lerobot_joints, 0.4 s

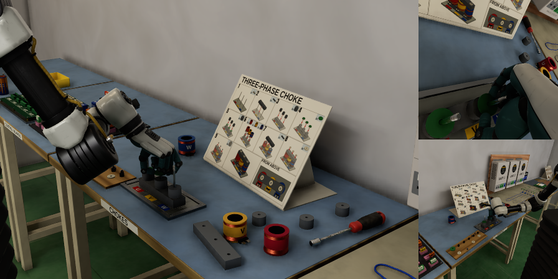R joints -9 31 99 -5 -101 107, 289 -499 60, 0 0 -100, -26 -97 0, 15, tips 17 25 106, 18 67 108, 6 44 66, -10 41 60, -22 40 54. Torso joints 447. Base. Camera -1042 -489 663, 93 -10 -35, -11 -99 -1
{"j1.pos": -9.2, "j2.pos": 30.7, "j3.pos": 99.3, "j4.pos": -5.1, "j5.pos": -100.8, "j6.pos": 106.6, "grip.pos": 16, "thumb_x.pos": 16.7, "thumb_y.pos": 25.0, "thumb_z.pos": 106.4, "index_x.pos": 17.7, "index_y.pos": 67.0, "index_z.pos": 107.8, "middle_x.pos": 6.5, "middle_y.pos": 43.7, "middle_z.pos": 66.3, "ring_x.pos": -10.0, "ring_y.pos": 40.8, "ring_z.pos": 59.7, "little_x.pos": -21.6, "little_y.pos": 40.4, "little_z.pos": 53.9, "t1.pos": 446.5, "forward.pos": 0.0, "left.pos": 0.0, "turn_left.pos": 0.0}

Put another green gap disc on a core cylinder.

{"j1.pos": -8.9, "j2.pos": 29.1, "j3.pos": 96.4, "j4.pos": -6.7, "j5.pos": -98.0, "j6.pos": 106.5, "grip.pos": 13, "thumb_x.pos": 16.5, "thumb_y.pos": 25.8, "thumb_z.pos": 105.4, "index_x.pos": 17.8, "index_y.pos": 63.1, "index_z.pos": 106.5, "middle_x.pos": 6.5, "middle_y.pos": 43.7, "middle_z.pos": 66.8, "ring_x.pos": -10.2, "ring_y.pos": 40.6, "ring_z.pos": 60.3, "little_x.pos": -21.2, "little_y.pos": 40.1, "little_z.pos": 54.2, "t1.pos": 446.5, "forward.pos": 0.1, "left.pos": 0.0, "turn_left.pos": 0.0}
